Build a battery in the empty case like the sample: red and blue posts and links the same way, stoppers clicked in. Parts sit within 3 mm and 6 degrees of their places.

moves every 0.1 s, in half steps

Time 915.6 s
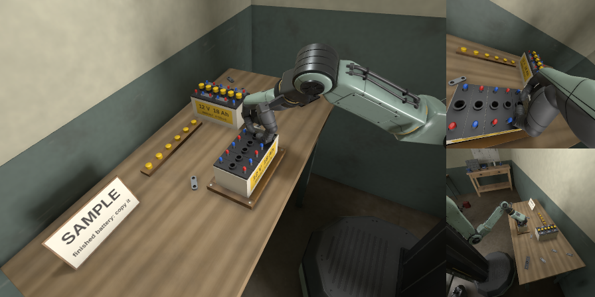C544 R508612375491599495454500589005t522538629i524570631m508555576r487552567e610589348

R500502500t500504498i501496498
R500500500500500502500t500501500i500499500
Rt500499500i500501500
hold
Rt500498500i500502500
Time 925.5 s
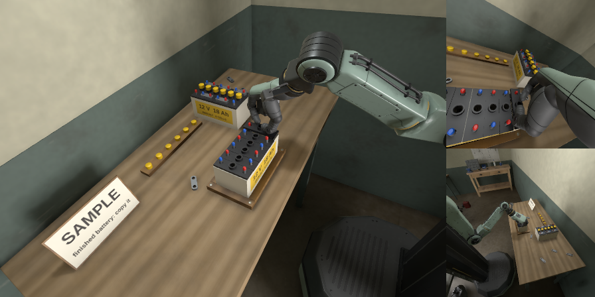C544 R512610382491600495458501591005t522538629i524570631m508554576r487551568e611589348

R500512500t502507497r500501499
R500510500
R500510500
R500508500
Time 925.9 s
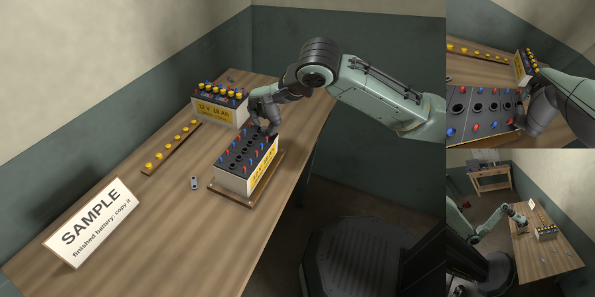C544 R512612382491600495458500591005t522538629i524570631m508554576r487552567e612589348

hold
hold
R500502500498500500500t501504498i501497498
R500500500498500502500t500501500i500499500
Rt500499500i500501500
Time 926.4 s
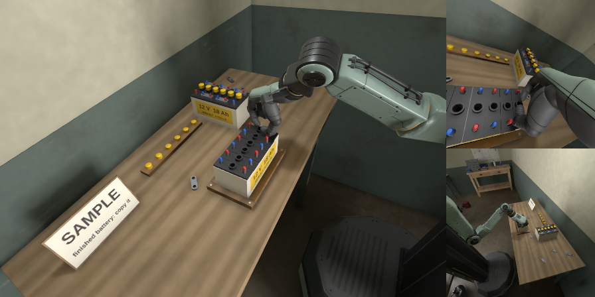C544 R512612382491599495458501591005t522538629i524570631m508554576r487552567e612589348

hold
Rt500498500i500502500
Rt500496500i499506500m500499505r500498505
Rt500498500m500498509r500498506
Rt500501500m500498509r500499506
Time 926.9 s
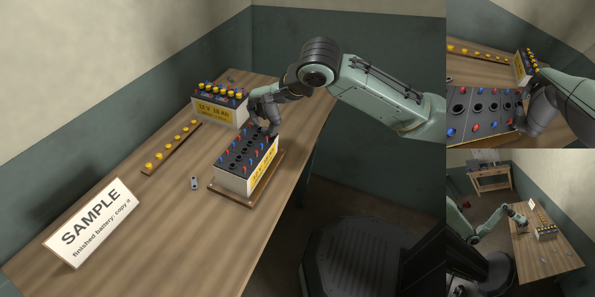C544 R512612381490599494458501591010t522535629i524575631m508553581r487550571e613589348

R502494500m500500507r500499507
R502482500m500501505r500499506
R500470500m500500503r500499505
R498458500m500500502
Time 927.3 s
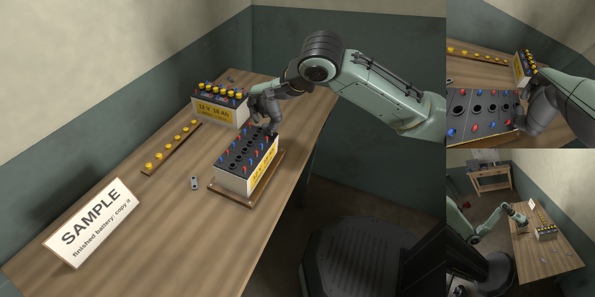C544 R512608382490599495458501591008t522537629i523576631m508552589r487549579e611589348

R498456500
R500466500
R500480500
R500490500
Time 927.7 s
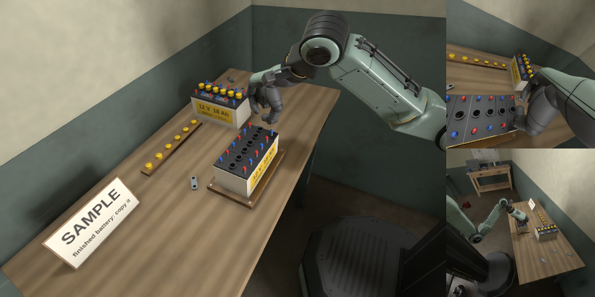C544 R512601381490599495458501591008t522537629i523576631m508552589r487549580e607589348

hold
hold
hold
Rt509505502i499506504m500501503
Rt537521501i497531511m498508531r500499515
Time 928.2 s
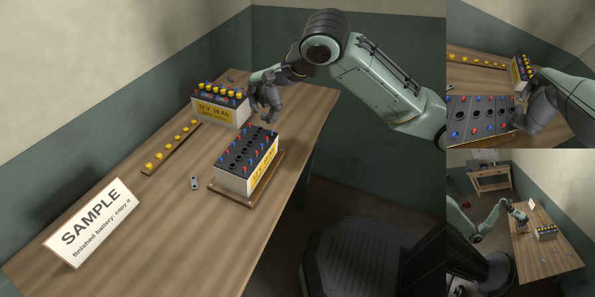C544 R512600381490599494458501591008t528540631i523581634m508552593r487548580e607589348

Rt553542489i500566504m496553559r497521551
Rt546558472i509576487m496607542r493579560
Rt516563460i513558475m499617498r492617522
Rt493547468i510528481m503575473r495594488
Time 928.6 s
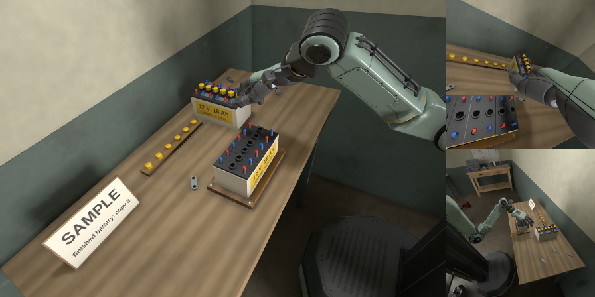C544 R512600381490599494458501591040t583608599i531665622m504669636r479645638e607589348

Rt488525481i505507494m502516490
Rt491509494i502496503m501496503r499512490
Rt494495508i502486513m501449523r501484511
Rt490484518i503479517m501393500r505420519
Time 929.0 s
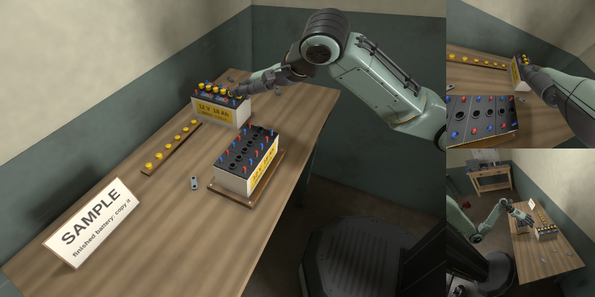C544 R512600381490599494458501591012t568620594i535660628m506642648r479655632e607589348

Rt481476521i503476517m501387454r508382479
Rt477480514i501476514m501432427r507406437
Rt480489506r503463432
Rt491494502r501497465
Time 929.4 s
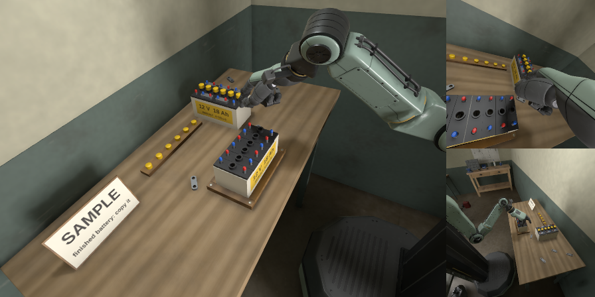C544 R512600381490599494458501591000t543597612i537633645m507548580r486544576e607589348

Rt498495503m500500495
R500500502t500496502
R504508509497504497500r500500499
R511518517493506492500t499499499
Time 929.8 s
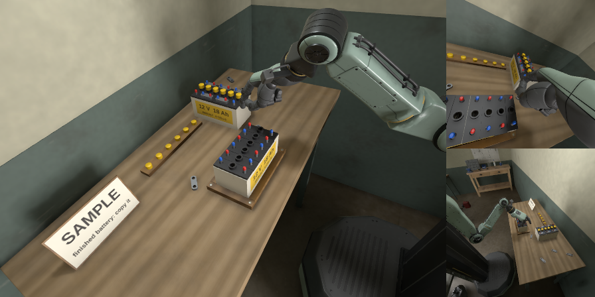C544 R513602383492599493459503591000t542593614i537632645m507548577r487545571e607589349

R518534529488510487500
R526552541483516484500
R529560543481518484500
R528558541483518484500
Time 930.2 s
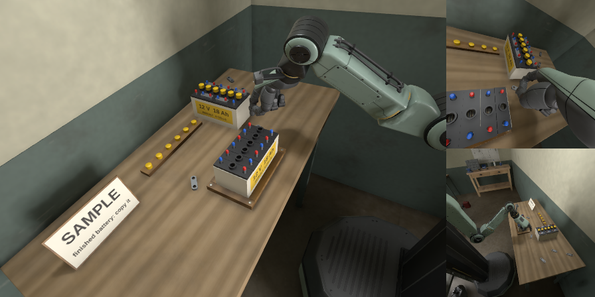C544 R519613390502598480471519594000t541593613i537632645m507548577r487545571e605589350

R522546531488514487500
R514530520492508492500
R506514510
hold
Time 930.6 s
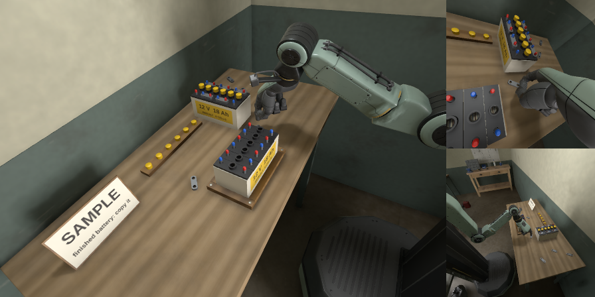C544 R522619394506597474477526594000t541593613i537632645m507548577r487545571e603588351

hold
hold
R502500500500502500500
hold
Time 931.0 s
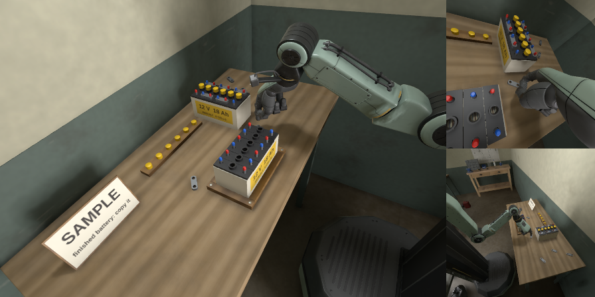C544 R522619394506597475478526594000t541593613i537632645m507548577r487545571e603588351

hold
hold
R500510500
R500520500
R500526500
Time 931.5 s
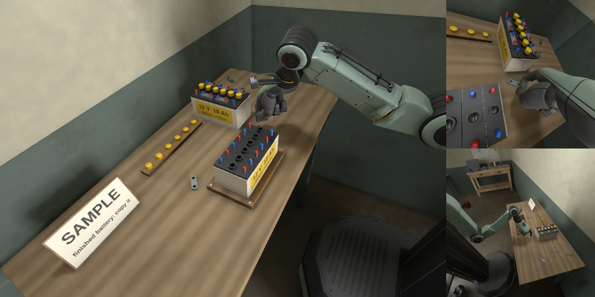C544 R522621394506597475478526594000t541593613i537632645m507548577r487545571e604588351

R500528500500498498500
R500522500
R500516500
hold
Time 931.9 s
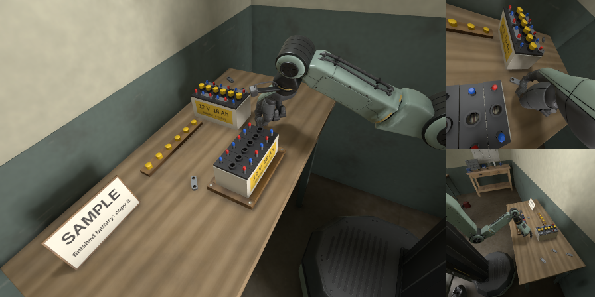C544 R522625394506597475478526594000t541593613i536631646m507548577r487545571e605588351

R502506498
hold
R500506500i500500499
hold
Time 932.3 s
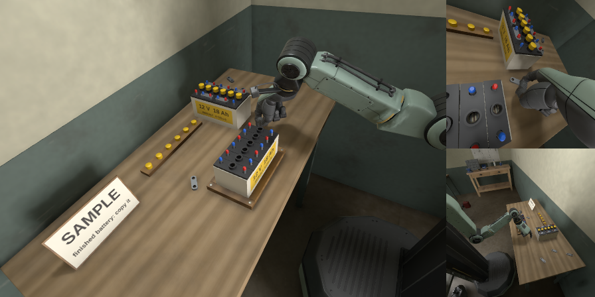C544 R522625394506597476477525594000t541593613i537631645m507548577r487545571e606589350

hold
Ri501500500
hold
R502504498i501500501
R510504494
R517504489
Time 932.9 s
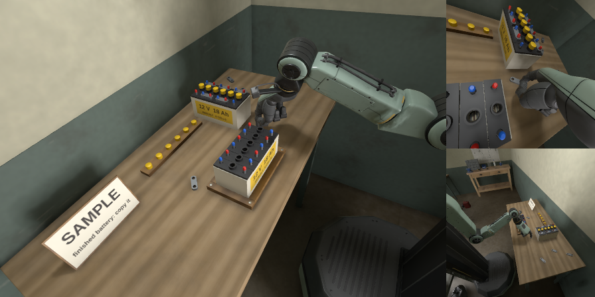C544 R523625394506597476477525594000t541593613i538633645m507548577r487545571e607589350

R521504486
R521504488
R514504493i498497501
hold
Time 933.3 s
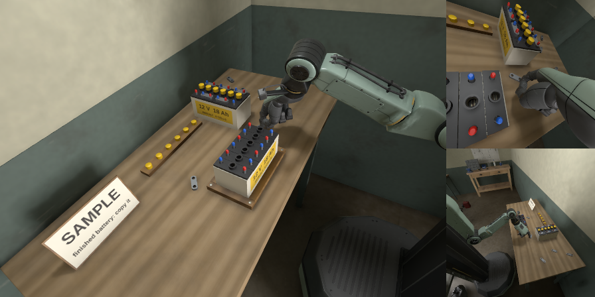C544 R526626392506597476477525594000t541593613i538634644m507548577r487545571e610589348

Ri498496501
hold
Ri498497501
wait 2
R500486500i499498501
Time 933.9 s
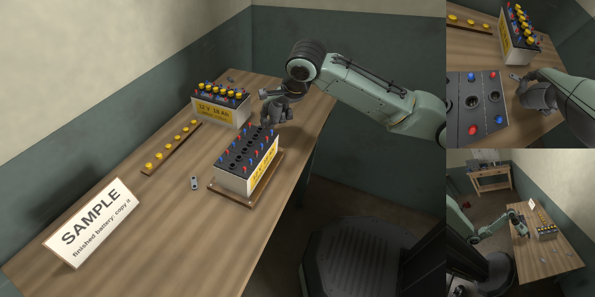C544 R526625391506597476477525594000t541593613i536631645m507548577r487545571e610589348

R500470498
R500454500i501501500
R500446500
R500452502
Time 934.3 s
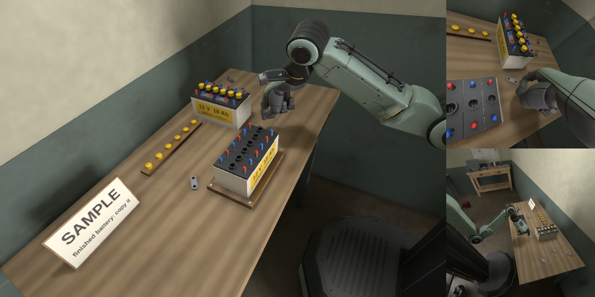C544 R526615391506597475478525594000t541593613i537631645m507548577r487545571e607589350

R500468500
R500486500
hold
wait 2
Rt500492510i498500501m500500501
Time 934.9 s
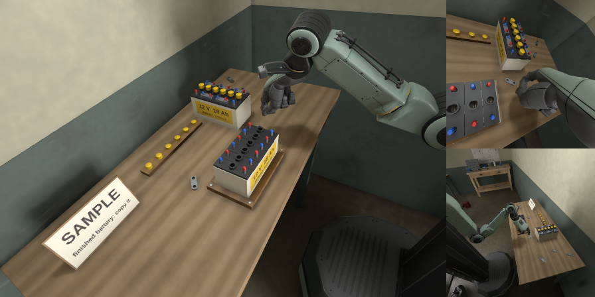C544 R526612391507597475478526594000t541593613i537631645m507548577r487545571e605589351

Rt497468528i492498502m501501504r500500502
Rt488425537i488495502m501502508r500501505
Rt483413524i487494502m501502508r500501505
Rt482430506i491496501m500502506r500502505
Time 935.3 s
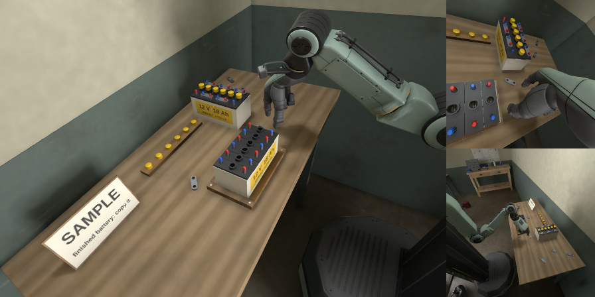C544 R526612391507597475478526594044t531525652i524627648m508550585r487546575e605588351

Rt488462496m500503505r500502505
Rm500502503
Rr500501502
Rt500498499
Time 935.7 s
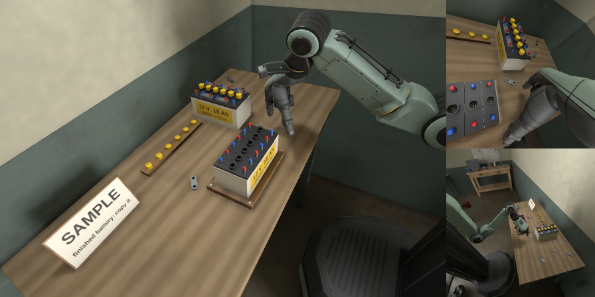C544 R526612391507597475478526594081t520488648i520626648m508552589r487548580e605588351

R500498500t500501501i499493502
R498486502502500502500t500505501i500489502
R495476505503498505500t500508501i500487501
R489484514504492511500t500510501i500489500
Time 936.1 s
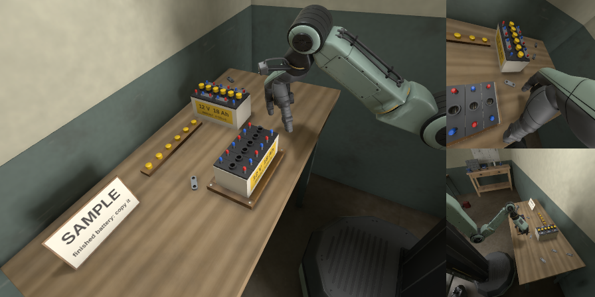C544 R526610392505597476477524594071t520493649i520614650m508552589r487548580e604588351

R481500522506488518500t500510500i500491500
R480510526510488521500t500511500i500491499
R480516526510488521500t500511500i500490493
R479524528509488523500t500509498i501489487
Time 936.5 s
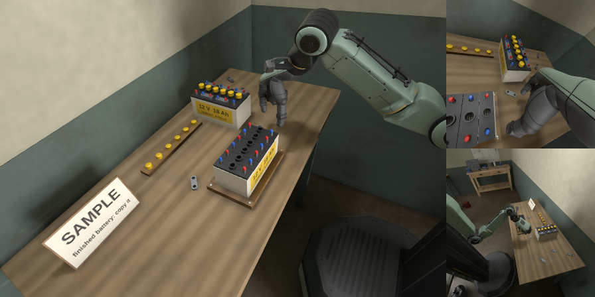C544 R521611398494598482465515593051t520506649i520600648m508552589r487548580e609589349

R479528528509488523500t500510491i502491483
R482532527507488522500t501511484i502491488
R484538525506490520500t502509483i502491494
R487544520504494517500t501508488i501491498
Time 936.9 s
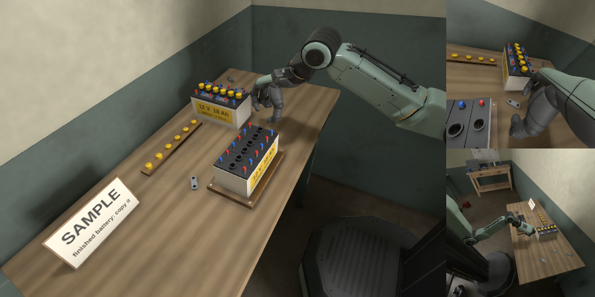C544 R516618404480597485455504589030t521521634i522587631m508552589r487548580e615589346

R491546514503496513500t501508495
R494542511502496509500t500509499i500495500
R497534505t500508500i500496500
R500520502502500502500t500503500
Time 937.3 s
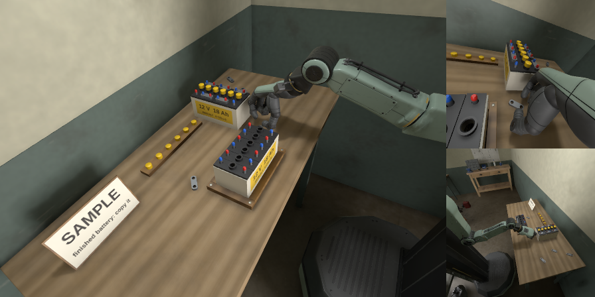C544 R514626406475596486453500588016t522531629i523579630m508552589r487548580e618589344

Rt500501500i500498500
Rt500501500
Rt500503500
Rt501501499i501497499r500500499
Rt500501500i500499500r500501500
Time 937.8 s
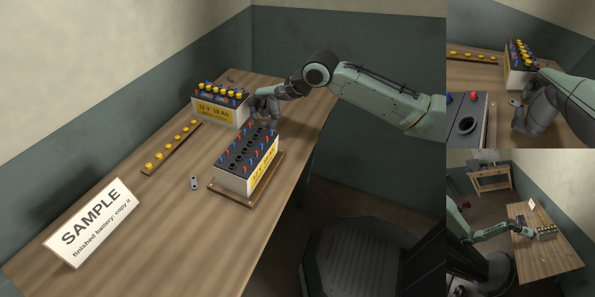C544 R514627406474596487453499588011t522534629i524576630m508552589r487548580e619589344

Rt500501500i500499500
Ri500501500
R500498500t500499500i500503500
R500490500500502500500t500499500r500499500
R498482502500508500500
R493492505500520500500
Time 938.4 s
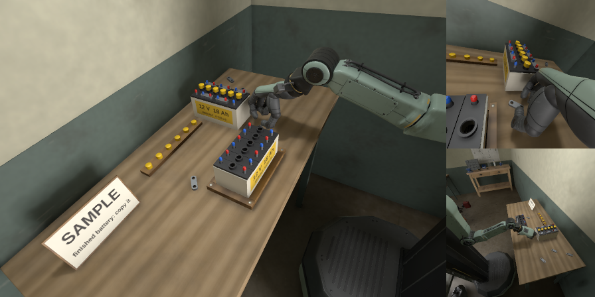C544 R514625407473596487455499589013t522534629i524579630m508552589r487548580e618589344

R486508507498532500500
R487514505498532500500
R491510504500522500500
R495506503500512500500
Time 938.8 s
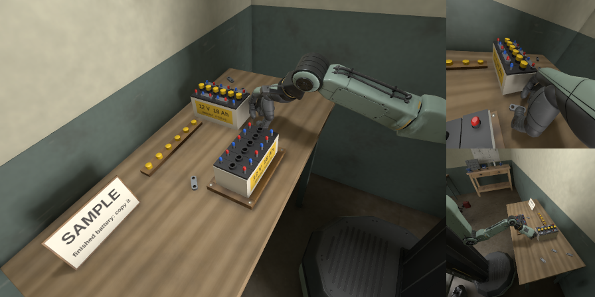C544 R511627408471595492475500597013t522534629i524579630m508552589r487548580e615589346

hold
hold
hold
hold
R500508498500498500500
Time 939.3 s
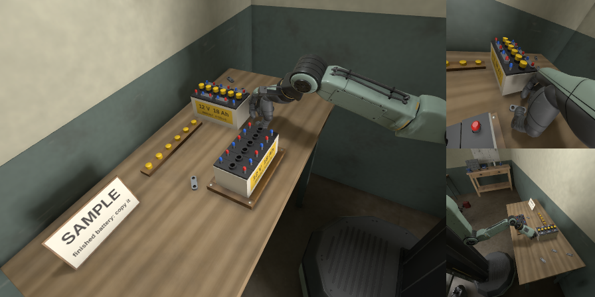C544 R511628408471595493477500597013t522534629i524579630m508552589r487548580e615589346

R500518498
R502524500500498498500
R502526500
R500522500
